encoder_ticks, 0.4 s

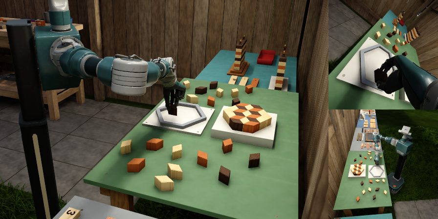R joints 105 70 -115 127 76 -43 18, 450 -154 99, 1 -1 -100, 72 69 0, 30, tips 15 24 124, 24 68 126, 6 69 125, -10 43 56, -22 42 50. Torso joints 684. Base. Camera -20 -1319 650, 32 85 -41, 94 -35 1
3246,2848,737,3494,2910,1559,2254,30,15,24,124,24,68,126,6,69,125,-10,43,56,-22,42,50,684,0,0,2048

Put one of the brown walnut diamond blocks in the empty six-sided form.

3218,2809,741,3491,2913,1587,2233,15,16,35,121,23,62,124,6,63,123,-10,43,56,-21,42,50,684,0,0,2048
